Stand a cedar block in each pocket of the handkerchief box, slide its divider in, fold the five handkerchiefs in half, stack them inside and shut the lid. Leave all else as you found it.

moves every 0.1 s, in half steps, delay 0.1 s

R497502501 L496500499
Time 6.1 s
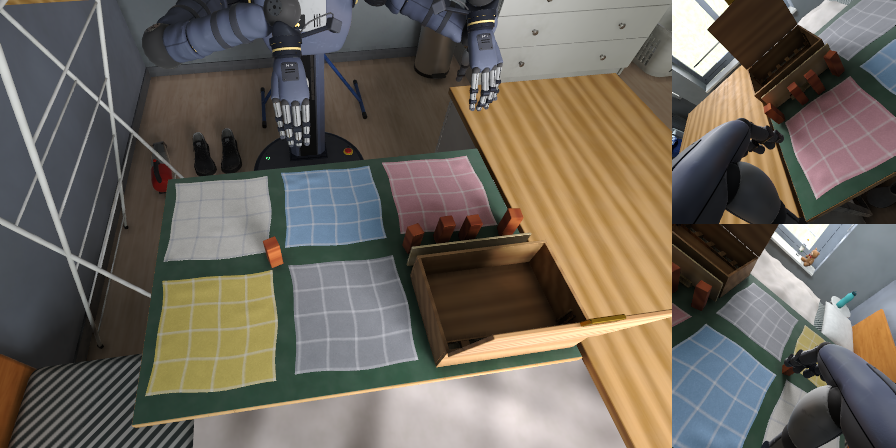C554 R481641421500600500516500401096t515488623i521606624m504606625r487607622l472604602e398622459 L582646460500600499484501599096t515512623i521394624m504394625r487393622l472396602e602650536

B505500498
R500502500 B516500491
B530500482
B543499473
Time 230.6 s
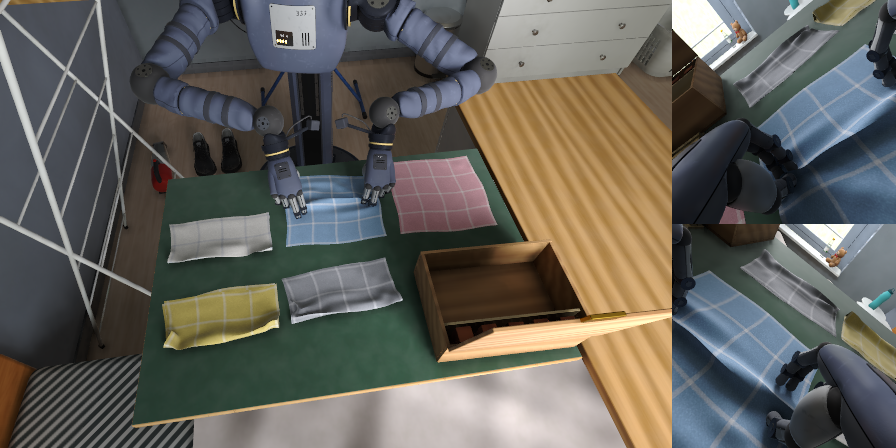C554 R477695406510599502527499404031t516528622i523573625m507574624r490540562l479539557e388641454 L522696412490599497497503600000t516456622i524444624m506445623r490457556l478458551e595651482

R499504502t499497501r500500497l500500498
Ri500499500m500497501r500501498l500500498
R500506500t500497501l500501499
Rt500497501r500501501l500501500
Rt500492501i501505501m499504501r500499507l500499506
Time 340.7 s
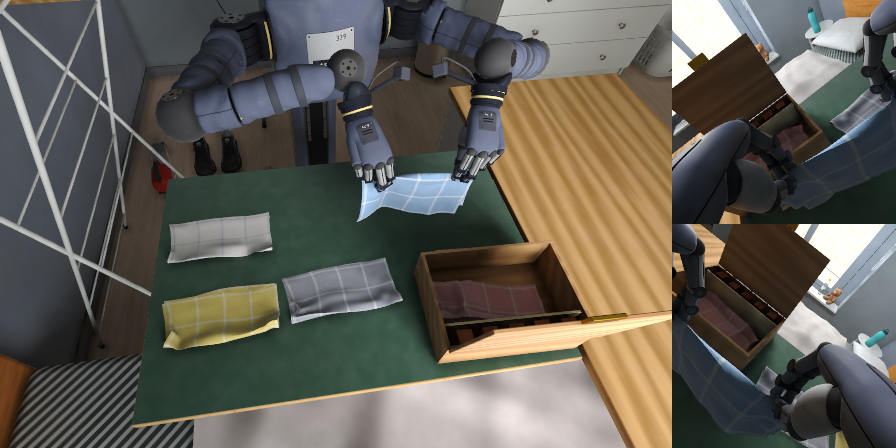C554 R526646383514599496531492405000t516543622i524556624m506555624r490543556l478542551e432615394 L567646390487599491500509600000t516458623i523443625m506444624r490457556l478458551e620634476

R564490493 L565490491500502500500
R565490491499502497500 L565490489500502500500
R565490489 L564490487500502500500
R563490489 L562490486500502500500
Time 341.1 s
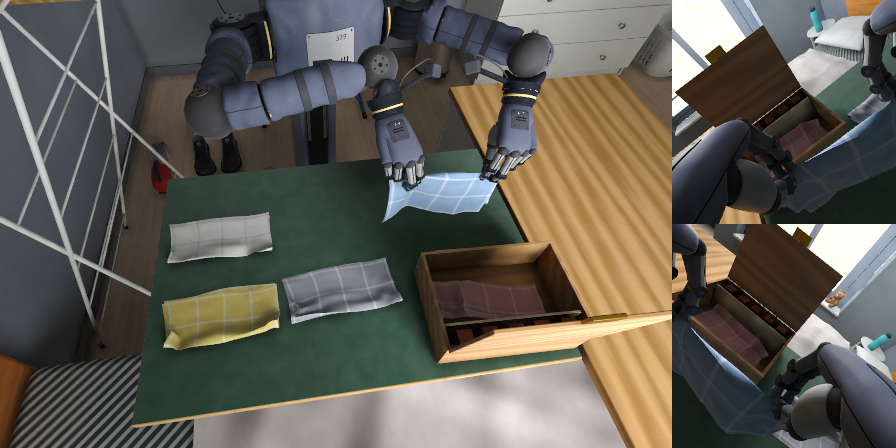C554 R539644382515599496530491405000t516543622i524556624m506555624r490543556l478542551e446613394 L581643388487599491502509600000t516458623i523443625m506444624r490457556l478458551e622633480

R562490488 L562492486
R555492488500500500500 L558494487500502500500
R551494488 L551494488
R544496490 L542494489498502499500
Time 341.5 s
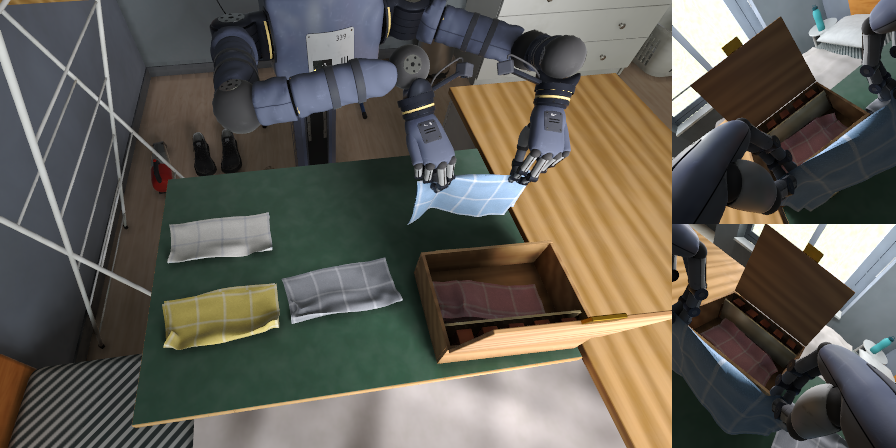C554 R553642380515599496530492405000t516543622i524556624m506555624r490543556l478542551e458611396 L594642385486599492504509600000t516458623i523443625m506444624r490457556l478458551e622632482

R534496493 L533494490
R523496495 L524496493
L510498497501500498500
hold
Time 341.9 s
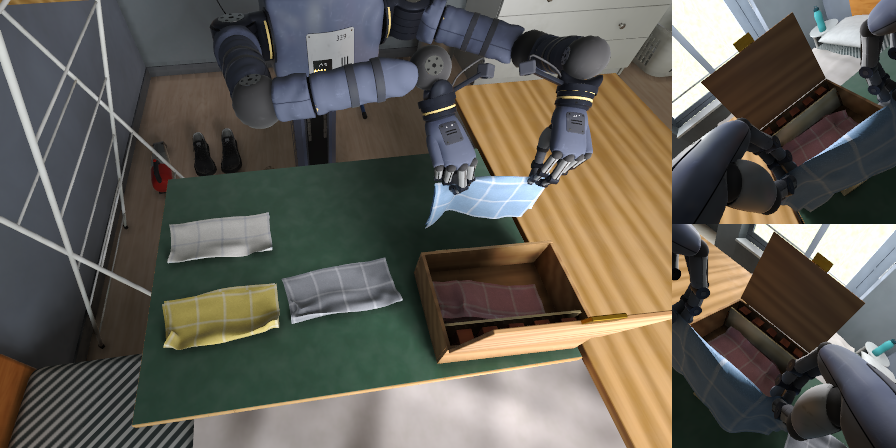C554 R560641378515599496530492405000t516543622i524555624m506555624r490543556l478542551e466610398 L601641383486599491505510599000t516458623i523443625m506444624r490457556l478458551e622632481

hold
hold
hold
hold
hold
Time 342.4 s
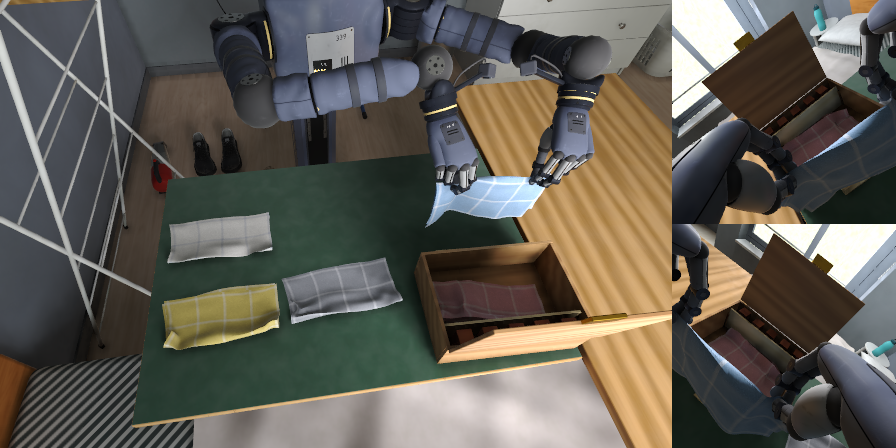C554 R561641378515599496530491405000t516543622i524555624m506555624r490543556l478542551e466610398 L602641383487599492505509599000t516458623i523443625m506444624r490457556l478458551e622632481

hold
R501500498 L501498498
R501498490 L501498490
R504496478 L504496478
R505494468 L505494468
R505494462 L503494461
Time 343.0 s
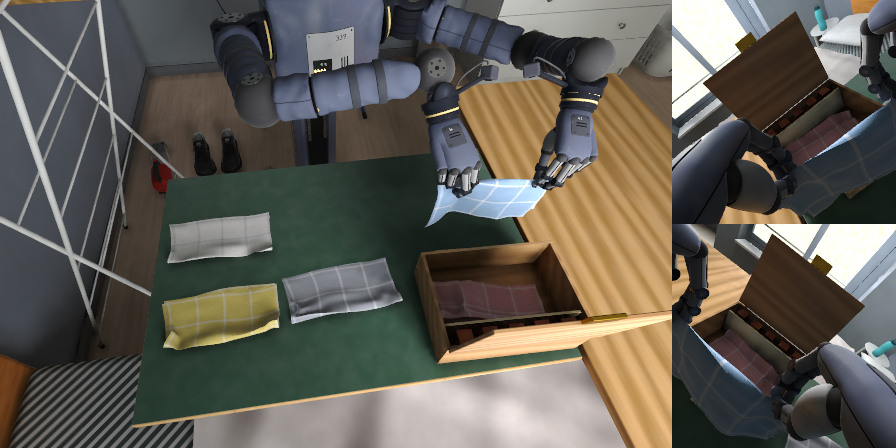C554 R561640375515599496530491405000t516543622i524555624m506555624r490543556l478542551e466610398 L602640380487599492505509599000t516458623i523443625m506444624r490457556l478458551e621632479

R505494457 L505494457500502500500
R505494455 L506494453e479484458
R506494453 L506494453e478482460
R507496451 L507496451
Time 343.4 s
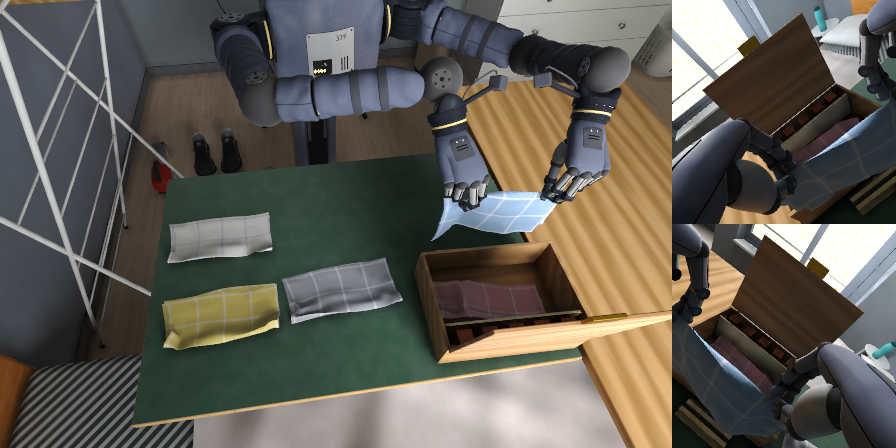C554 R563639366515599496530492405000t516543622i524555624m506555624r490543556l478542551e468610399 L604639371487599492506509599000t516458623i523443625m506444624r490457556l478458551e617629471

R508504448 L508506448
R507516443 L507514443
R506528447 L506526447
R505534457e513504505 L505532457
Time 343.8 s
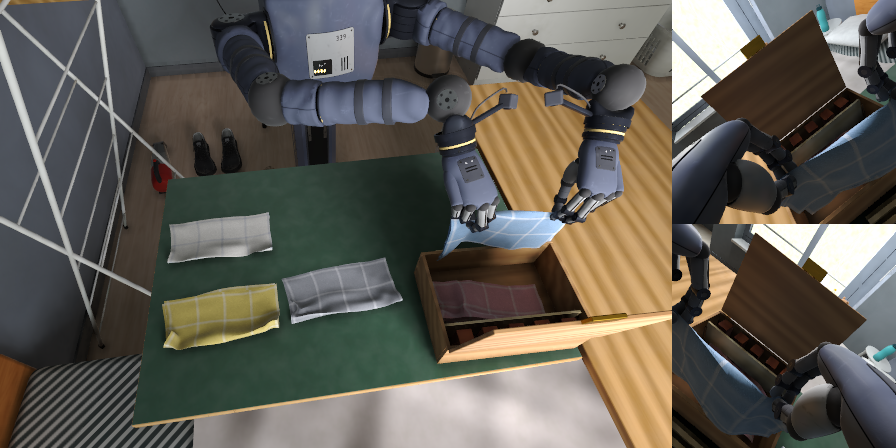C554 R564641354515599496530492405000t516543622i524555624m506555624r490543556l478542551e472611401 L605641359486599492506509599000t516458623i523443625m506444624r490457556l478458551e611627461

R503538480 L503540480
R501540498500502500500 L501542498500498500500
R499546510 L499544510502500501500
R498546512502500501500 L498546512503500499500
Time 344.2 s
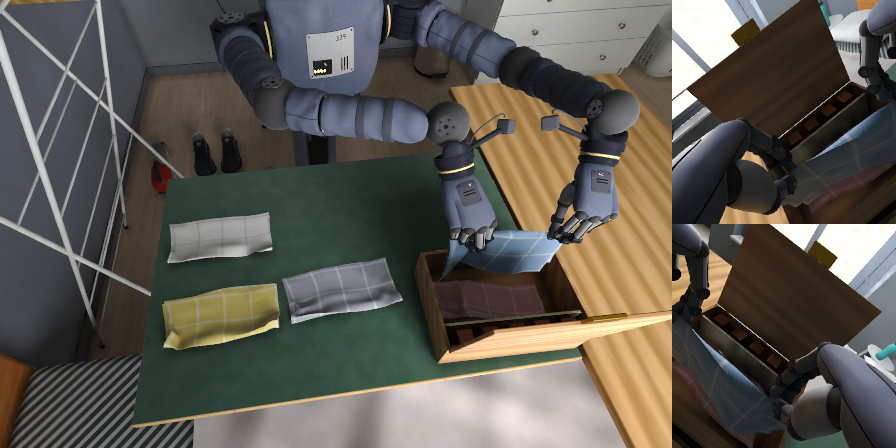C554 R565650351514599496529492405000t516543622i524555624m506555624r490543556l478542551e474613401 L606650356486599493505508600000t516458623i523443625m506444624r490457556l478458551e608629457

R497544516 L498544516
R497538520 L497538520
R497534520 L497534520
R498530516 L498530516
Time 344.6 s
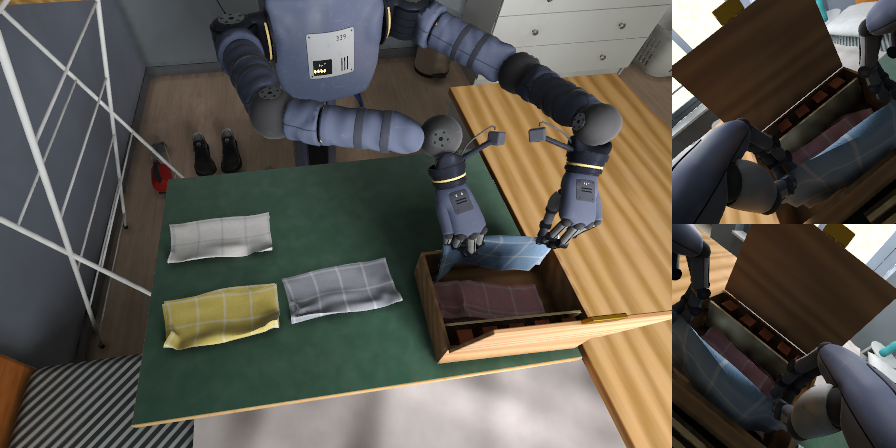C554 R564659354514599497530493405000t516543622i524555624m506555624r490543556l478542551e472617399 L605658359487599493505507600000t516458623i523443625m506444624r490457556l478458551e611635462

R499526508 L499526508
R500522500 L501522498499500502500
R500520494498500499500 L500520494497500501500
R501522492496500499500 L501522492e499504502
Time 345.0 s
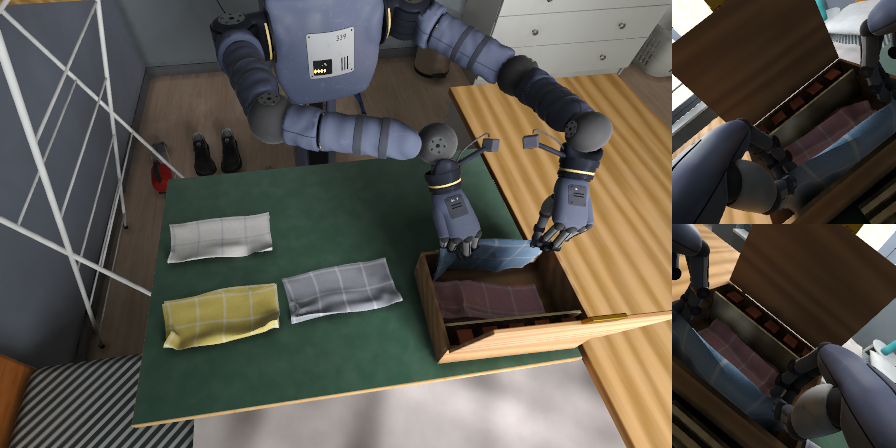C554 R564664355514599497529493405000t516543622i524555624m506555624r490543556l478542551e471620399 L605664360486599493505508600000t516458623i523443625m506444624r490457556l478458551e612639464

R499528491496500499500 L501528492496500501500
R501532490496500499500 L500532489496500501500
R503532486496500499500 L501532485496500501500
R503528484494500498500 L500528481496500501500
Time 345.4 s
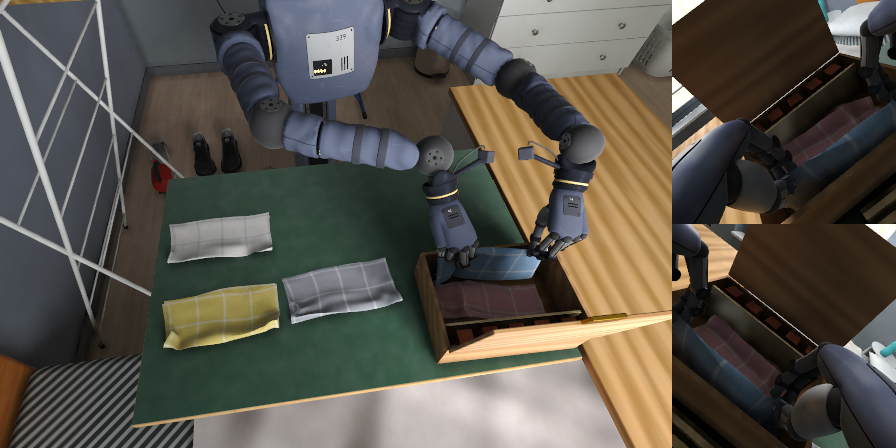C554 R565670353515599494529490405000t515543622i524555624m506555624r490543556l478542551e471623399 L605670358486599490505510599000t516458623i523443625m506444624r490457556l478458551e612641464

R500524481 L500524481494500500500
R501522479496500499500 L501522479
R502520475494500498500 L502522477496500501500
R504522476494500498500 L502522475494500500500
